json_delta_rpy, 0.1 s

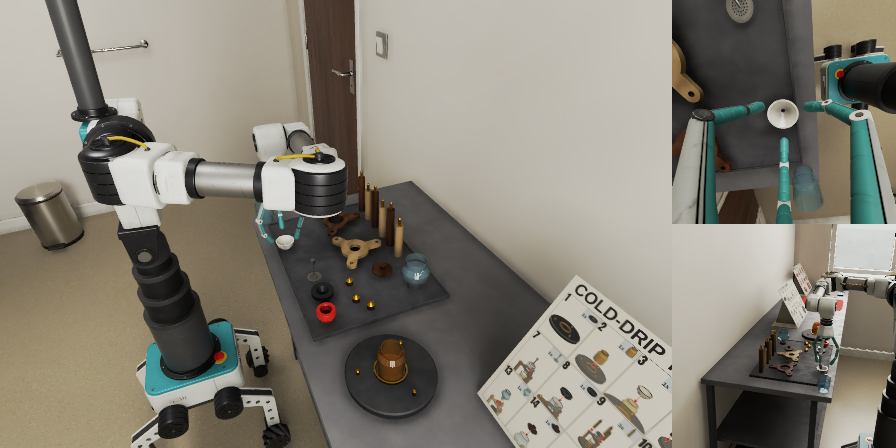R 368 -31 816, 0 -1 -100, -79 61 0, 67, tips 0 -40 200, 34 20 199, -35 20 199. Base. Camera 230 -982 1497, 25 78 -57, 94 -34 -5

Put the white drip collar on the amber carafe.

{"arm": {"position": {"x": 0.3, "y": -0.1, "z": -4.0}, "grip": 0.39}}
